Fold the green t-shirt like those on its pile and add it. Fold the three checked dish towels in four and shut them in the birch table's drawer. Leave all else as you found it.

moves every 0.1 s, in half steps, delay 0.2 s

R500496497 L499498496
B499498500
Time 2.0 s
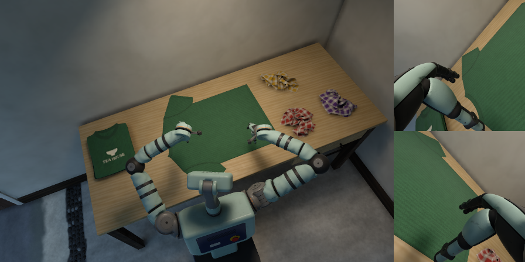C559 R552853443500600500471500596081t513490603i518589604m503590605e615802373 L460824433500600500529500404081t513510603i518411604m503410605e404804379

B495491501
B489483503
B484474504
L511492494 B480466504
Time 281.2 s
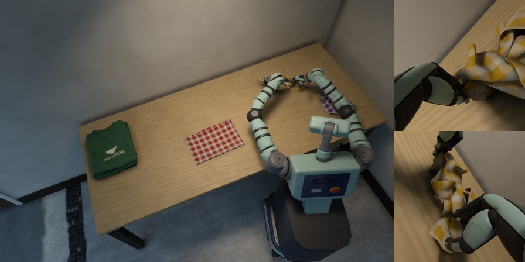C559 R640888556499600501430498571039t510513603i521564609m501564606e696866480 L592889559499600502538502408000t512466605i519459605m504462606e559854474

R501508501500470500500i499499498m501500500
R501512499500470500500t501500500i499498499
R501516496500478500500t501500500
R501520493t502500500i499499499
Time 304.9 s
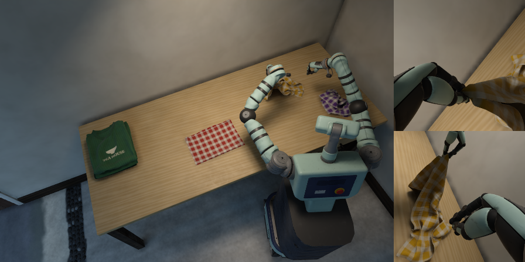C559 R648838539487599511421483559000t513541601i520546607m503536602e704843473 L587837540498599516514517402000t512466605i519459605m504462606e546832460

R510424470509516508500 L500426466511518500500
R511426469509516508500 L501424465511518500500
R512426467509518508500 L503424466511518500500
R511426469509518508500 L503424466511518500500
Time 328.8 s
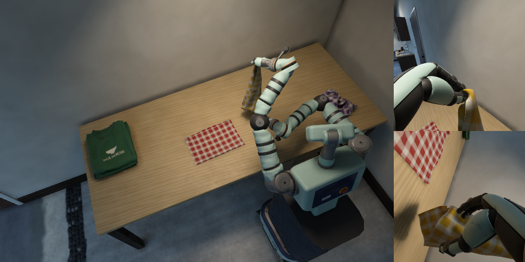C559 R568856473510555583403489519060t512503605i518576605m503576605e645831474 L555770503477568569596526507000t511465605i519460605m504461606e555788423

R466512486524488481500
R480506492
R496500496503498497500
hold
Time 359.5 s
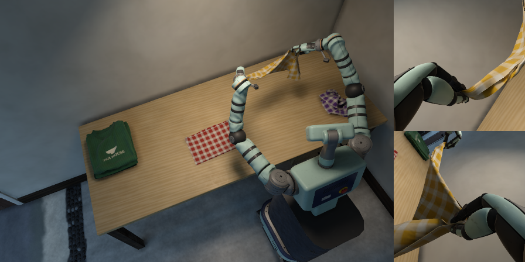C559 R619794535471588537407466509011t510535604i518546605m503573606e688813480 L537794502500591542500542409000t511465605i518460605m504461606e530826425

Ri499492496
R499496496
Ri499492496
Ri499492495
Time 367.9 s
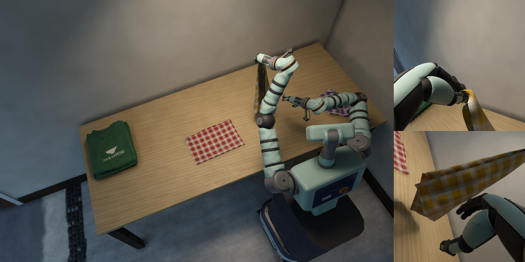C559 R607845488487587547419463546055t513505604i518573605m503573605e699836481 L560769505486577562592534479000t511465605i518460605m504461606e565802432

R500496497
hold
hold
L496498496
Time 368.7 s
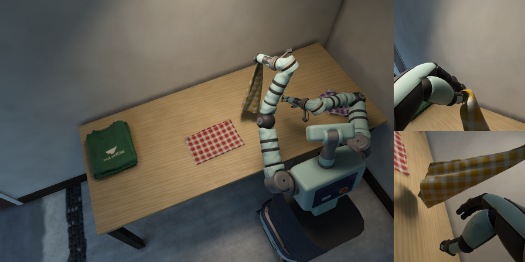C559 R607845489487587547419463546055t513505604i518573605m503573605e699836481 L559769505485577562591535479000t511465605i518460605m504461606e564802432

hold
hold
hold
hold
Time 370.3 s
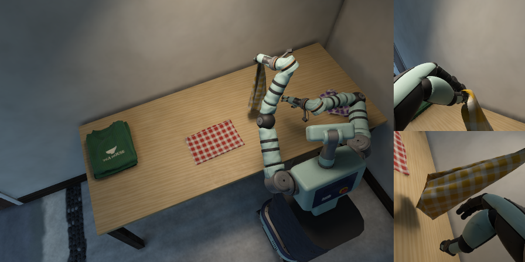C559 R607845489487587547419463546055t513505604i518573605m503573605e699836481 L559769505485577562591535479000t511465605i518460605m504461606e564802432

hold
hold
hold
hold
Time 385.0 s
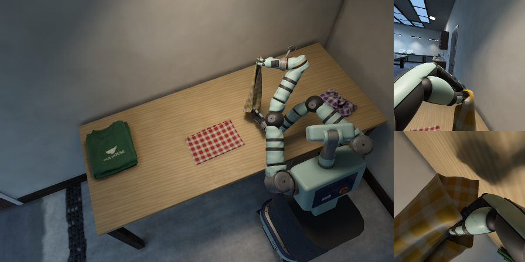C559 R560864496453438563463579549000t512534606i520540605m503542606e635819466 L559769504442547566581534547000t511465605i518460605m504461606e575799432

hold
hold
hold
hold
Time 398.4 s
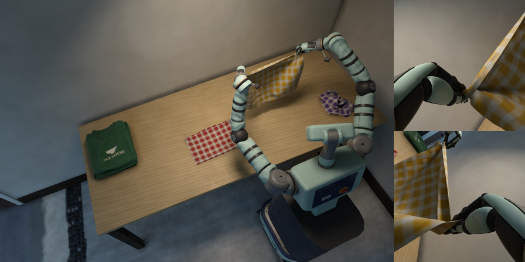C559 R619793538472587540407465510000t513536605i519541605m504539605e694802476 L537793504500590543500543410000t509464605i518461604m503459606e533826427

R482514538514510497500 L482514541508500500500
R489516526516510498500e490504504 L487516527508500500500
R494518517513510498500e500506503 L493518516507500501500
R499520504506506497500 L497522506501500501500
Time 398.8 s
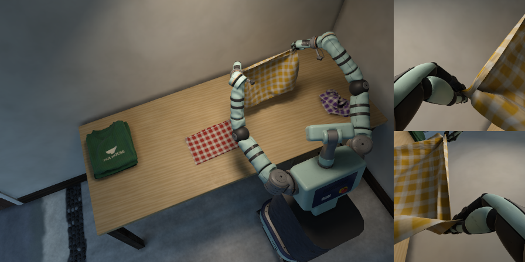C559 R615797548477584549407466514000t513536605i519541605m504539605e689803477 L534796514500588547500547412000t509464605i518461604m503459606e534826428

R500522494500502494500 L501522496494500500500
R504536487493498493500 L504538487490500499500
R508542483490494493500 L506542480487500499500
R511544477487492493500 L508544477486500500500
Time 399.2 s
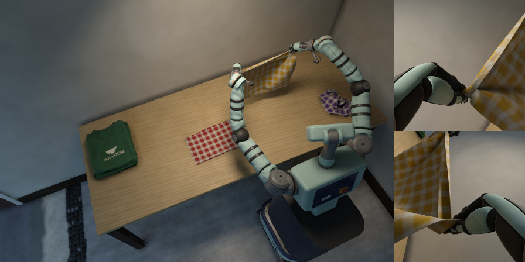C559 R615803548481585550406469515000t513536605i519541605m504539605e691805477 L534803514500589545500545411000t509464605i518461604m503459606e534830427

R511540472487494493500 L510540473486500500500
R512536467487494493500 L512536467486500500500
R515534462486496492500 L512536462486500500500
R517534457486496492500 L515534456487500499500
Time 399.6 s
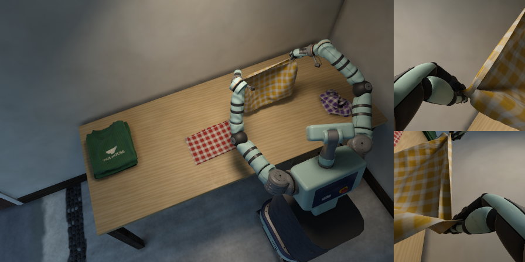C559 R617813543483590541404475513000t513536605i519541605m504539606e696808478 L536813509500593535500535407000t509464605i518461604m503459606e532837426

R518534456484496493500 L518534453487502499500
R519534452484496493500 L519534452489502500500
R519532449484494493500 L518534450489500500500
R521532448484494493500 L518534448487500499500
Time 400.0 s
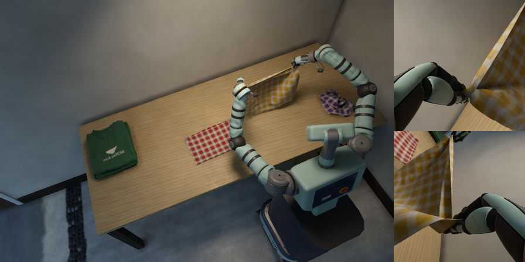C559 R621821533486594531402482513000t513536605i519541605m504538605e703810476 L540821500500596528500528404000t509464605i518461604m503459606e529844424

R519534449486496492500 L519534449486500500500
R519536452486496492500e523502491 L518534450487502499500e489510492
R518536453487496493500 L518534453489502500500
R517536455487496493500 L517538455490502499500
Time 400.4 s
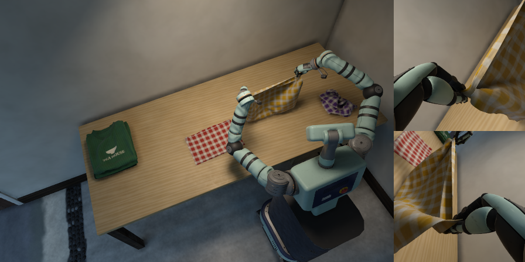C559 R625829523491597521401488511000t513536605i519541605m504538605e710811474 L544829489500598519500519402000t509464605i518461604m503459607e525849419

R515536456489496494500 L517538455490504499500
R515536456489498494500 L517536455492504500500
R515536456490498493500 L517536457493504499500
R517536457491498494500 L517538457493504499500e489526477
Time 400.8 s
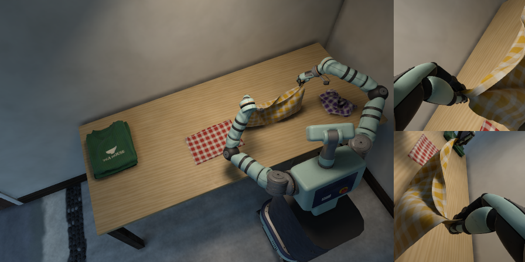C559 R629838513495599513401493509000t513536605i519541605m504538605e716813472 L548838480499599513498513401000t509463605i518461604m502459607e520854413

R515538459490496496500 L517538457492504500500e490524476
R515538459490496496500 L517538460492502500500e490520476
R515534462491498494500 L515536462492502500500e491520477
R510520476 L508522474e496514487
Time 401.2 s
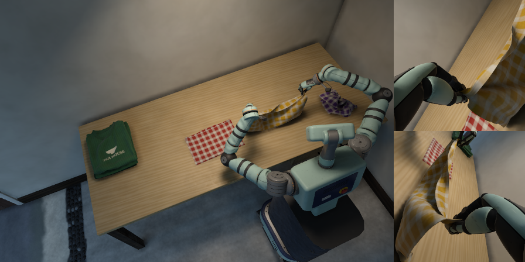C559 R633848503499600506400498507000t513536605i519541605m504538605e721814469 L552848470500600507496507400000t509464605i518461604m503459607e517859407

R503504491
R499498499499500499500
R499498499 L501496499499500499500
hold
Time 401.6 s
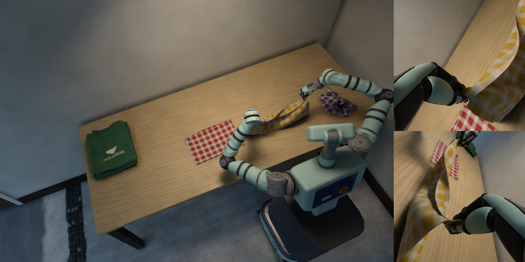C559 R634850502500600504400500507000t513536605i519541605m504538605e722815468 L552850468500600505495505400000t509464605i518461604m503459606e516860405

hold
hold
hold
hold
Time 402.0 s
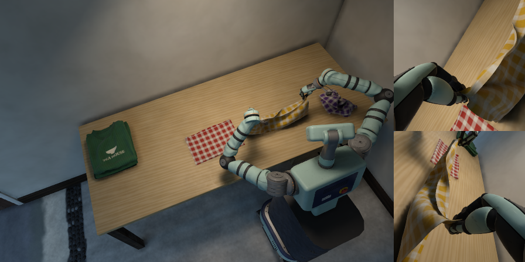C559 R634850502500600504400500507000t513536605i519541605m504538605e722815468 L553850468500600505495505400000t509464605i518461604m503459606e516860405

L499498499
hold
hold
L501496499
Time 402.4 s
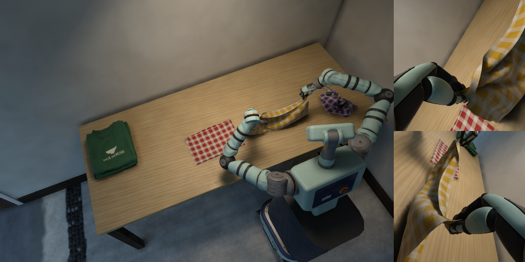C559 R634850502500600504400500507000t513536605i519541605m504538605e722815468 L552850468500600505495505400000t509464605i518461604m503459606e516860405

hold
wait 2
L500496497
hold
hold
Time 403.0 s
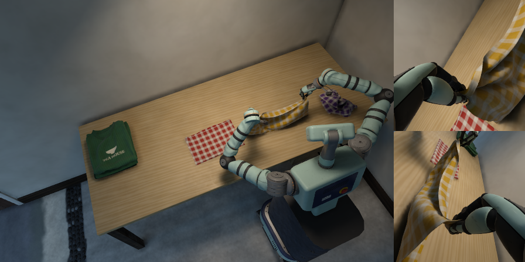C559 R634850502500600504400500507000t513536605i519541605m504538605e722815468 L552850468500600505495505400000t509464605i518462604m502459607e516860405

Li496519489
hold
hold
hold
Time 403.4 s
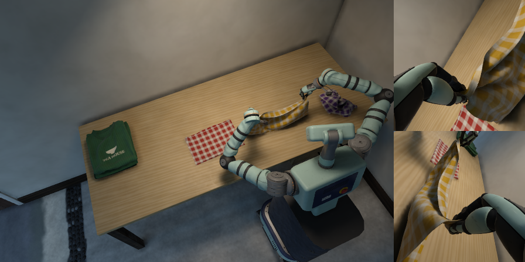C559 R634850502500600504400500507000t513536605i519541605m504538605e722815468 L552850468500600505495505400000t508464605i518462604m502458607e516860405

hold
hold
hold
hold
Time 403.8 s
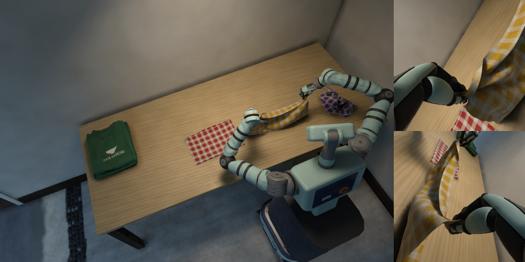C559 R634850502500600504400500507000t513536605i519541605m504538605e722815468 L552850468500600505495505400000t508464604i518462604m502458607e516860406

hold
hold
hold
hold
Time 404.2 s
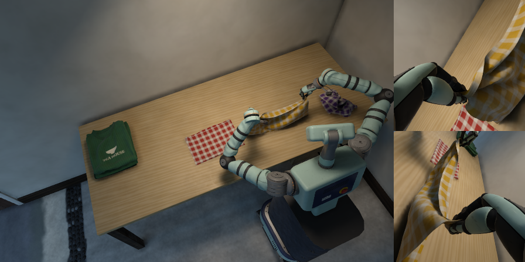C559 R634850502500600504400500507000t513536605i519541605m504538605e722815468 L552850468500600505495505400000t508463604i518462604m502458607e516860405

hold
hold
hold
hold
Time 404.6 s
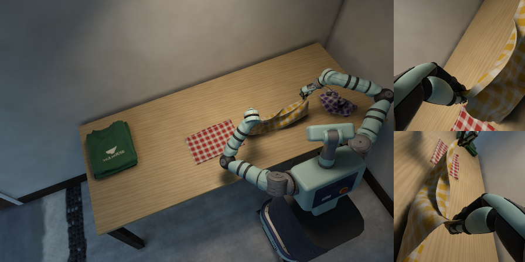C559 R634850502500600504400500507000t513536605i519541605m504538605e722815468 L552850468500600505495505400000t507463604i518462604m502458607e516860405

hold
hold
hold
hold
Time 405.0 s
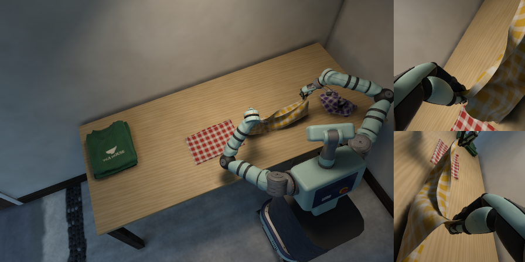C559 R634850502500600504400500507000t513536605i519541605m504538605e722815468 L552850468500600505495505400000t507463604i518462604m502458607e516860405

hold
hold
hold
hold
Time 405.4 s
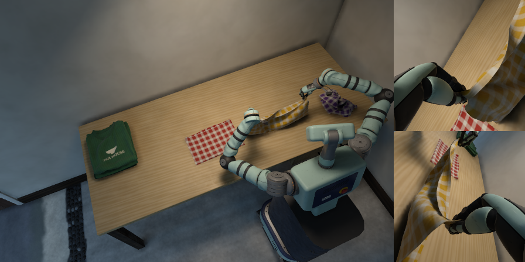C559 R634850502500600504400500507000t513536605i519541605m504538605e722815468 L552850468500600505495505400000t507463604i518462604m502458607e516860405

hold
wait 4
R510488501 L503488497
R520478506 L503478497
R524474504 L503474497
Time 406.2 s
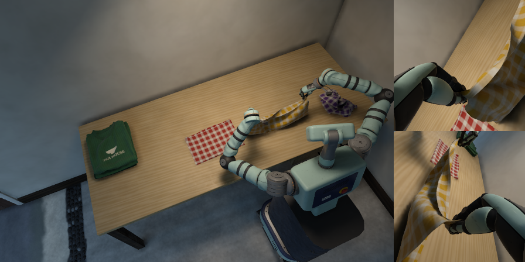C559 R635849502500600504400500507000t513536605i519541605m504538605e723815468 L553849468500600505495505400000t507463604i518462604m502458607e516859406

R523476503 L503476497
R521476504 L503476494
R520476503 L503476494
R521476498 L503478491
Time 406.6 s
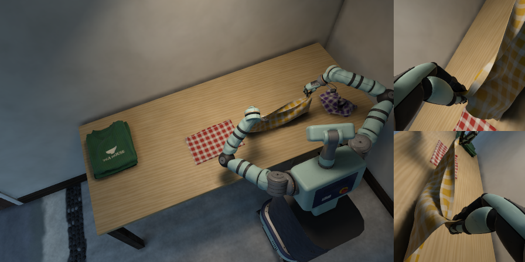C559 R640845503500600504400500507000t513536605i519541605m504538605e725813466 L553844468500600505495505400000t507463604i518462604m502458607e514854407

R523476494 L504478487
R524478490 L507478482
R523480489 L506478480e497488500
R514486491 L503484486e500496503
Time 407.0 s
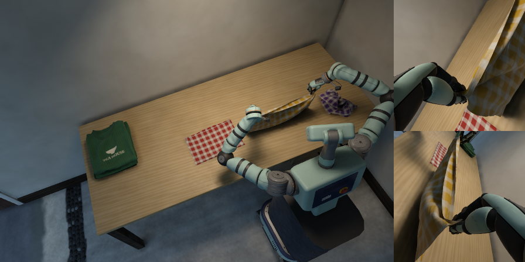C559 R645840503500600504400500507000t513536605i519541605m504538605e728812463 L554840466500600505495505400000t507463604i518462604m502458607e512848406

Le501502501
hold
hold
hold
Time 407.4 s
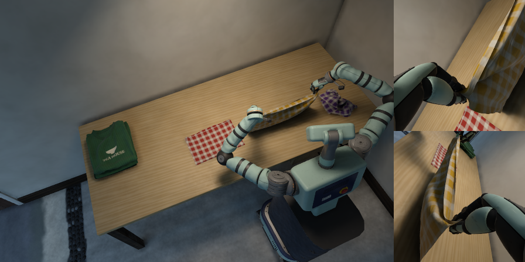C559 R646839502500600504400500507000t513536605i519541605m504538605e729811462 L555839465500600505495505400000t507463604i518462604m502458607e512847406

Ri496478487
hold
hold
hold
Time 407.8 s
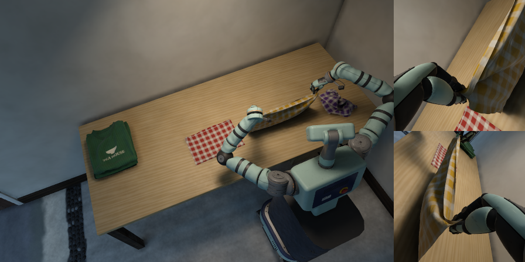C559 R646839502500600504400500507000t513536605i518541605m504538605e729811462 L555839465500600505495505400000t507463604i518462604m502458607e512847406

hold
hold
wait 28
R506504491 L501504490
R510512484 L506512483
